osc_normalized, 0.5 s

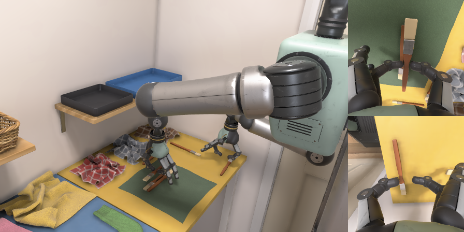R 359 -266 852, 3 1 -100, 100 7 3, 25, tips 0 -23 128, 23 101 130, 0 20 131, -23 101 131. L 530 24 851, -4 0 -100, 100 2 -4, 12, tips 0 17 129, 23 -82 143, 0 -13 130, -23 -82 143. Base. Camera -24 854 1549, 47 -79 -41, -84 -54 8

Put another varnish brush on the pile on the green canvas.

[-0.086, -0.144, -0.079, 0.002, 0.022, 0.015, 0.59, 0.000, 0.000, 0.000, 0.000, 0.000, 0.000, 0.000, 0.000, 0.000, 0.000, 0.000, 0.000, -0.002, -0.045, -0.090, 0.000, 0.000, 0.000, 1.00, 0.000, 0.000, 0.000, 0.000, 0.000, 0.000, 0.000, 0.000, 0.000, 0.000, 0.000, 0.000, 0.000, 0.000, 0.000]
